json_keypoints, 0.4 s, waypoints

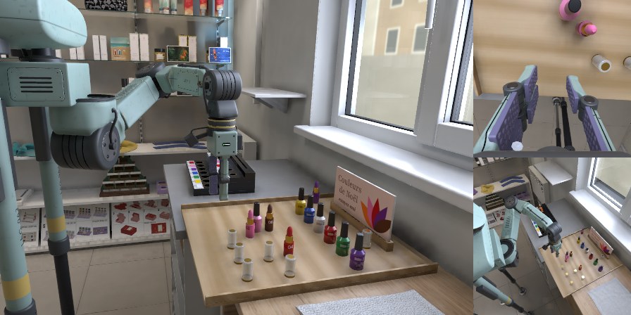R 522 -26 115, 0 0 -100, 10 -100 0, 35. Base. Camera 390 -801 402, 21 95 -25, 98 -21 2
{"arm": {"points": [522.2, -25.7, 235.2, 519.6, 1.9, 115.2, 525.1, -53.1, 115.2]}, "base": [0.0, 0.0, 0.000]}

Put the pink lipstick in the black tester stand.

{"arm": {"points": [564.2, -53.4, 245.3, 553.6, -27.9, 125.3, 574.2, -79.1, 125.3]}, "base": [0.3, 0.2, 0.000]}
